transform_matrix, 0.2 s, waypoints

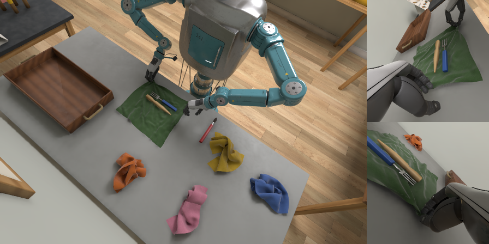R 341 -200 818, 17 0 -98, 98 0 17, 0, tips 16 43 122, 21 56 124, 5 57 123. L 413 153 885, 0 0 -100, -56 83 0, 30, tips 15 -24 125, 21 -69 125, 4 -69 126. Base. Camera 949 357 1792, -44 -20 -87, -60 79 12
right matrix: -0.004 0.985 0.173 0.341 1.000 0.005 -0.002 -0.200 -0.002 0.173 -0.985 0.818; gripper: 0.000; thumb: 0.016 0.043 0.122; index: 0.021 0.056 0.124; middle: 0.005 0.057 0.123
left matrix: -0.831 -0.556 0.000 0.413 -0.556 0.831 -0.003 0.153 0.002 -0.002 -1.000 0.885; gripper: 0.030; thumb: 0.015 -0.024 0.125; index: 0.021 -0.069 0.125; middle: 0.004 -0.069 0.126
base: 0.000 0.000 0.000

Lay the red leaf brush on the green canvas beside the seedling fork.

right matrix: -0.004 0.985 0.172 0.341 1.000 0.005 -0.002 -0.200 -0.003 0.172 -0.985 0.818; thumb: 0.017 0.047 0.120; index: 0.021 0.051 0.122; middle: 0.005 0.056 0.123
left matrix: -0.902 -0.431 -0.001 0.412 -0.431 0.902 0.002 0.185 0.000 0.002 -1.000 0.884; thumb: 0.015 -0.025 0.125; middle: 0.004 -0.069 0.125
